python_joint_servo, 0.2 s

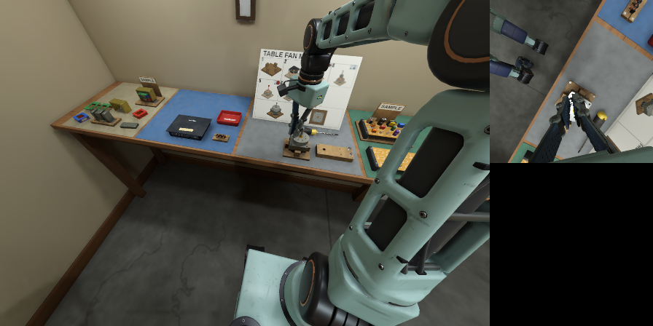R joints 10 17 25 96 -8 69 60, 493 80 126, 0 -1 -100, 69 73 -1, 8. Torso joints 193. Base. Camera -6 152 522, 61 14 -78, 22 -98 0
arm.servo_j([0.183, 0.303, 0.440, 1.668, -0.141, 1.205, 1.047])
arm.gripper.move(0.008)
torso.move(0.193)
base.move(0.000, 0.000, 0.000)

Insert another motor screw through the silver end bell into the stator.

arm.servo_j([0.176, 0.313, 0.435, 1.693, -0.143, 1.170, 1.076])
arm.gripper.move(0.000)
